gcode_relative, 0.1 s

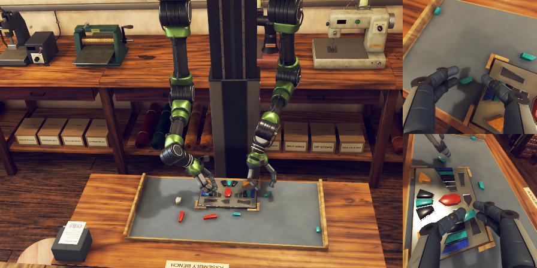R 462 -70 948, 36 66 -66, 93 -21 30, 15, tips 0 -16 145, 12 14 146, -12 19 147. L 440 145 941, 51 28 -81, 31 -94 -14, 41, tips 0 30 146, 12 -28 147, -12 -28 147. Base. Camera 1913 122 2356, -78 -12 -61, -10 99 -7

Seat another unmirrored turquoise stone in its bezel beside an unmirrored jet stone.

T1 G91 G1 X-1.3 Y1.4 Z-1.2 A-0.2 B0.2 C-0.9 S0.3
T2 G91 G1 X-0.2 Y0.6 Z-1.9 A-0.4 B0.1 C0.5 S40.9
